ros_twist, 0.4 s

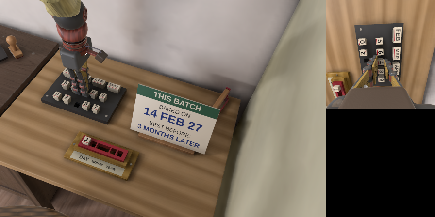R 614 -58 47, -1 0 -100, 93 -37 -1, 19. Camera -30 -222 785, 60 -10 -79, -5 -100 8

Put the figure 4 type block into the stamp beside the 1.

twist: {linear: {x: 0.001, y: -0.001, z: 0.058}, angular: {x: 0.00, y: 0.00, z: 0.00}}
gripper: {position: 0.000}
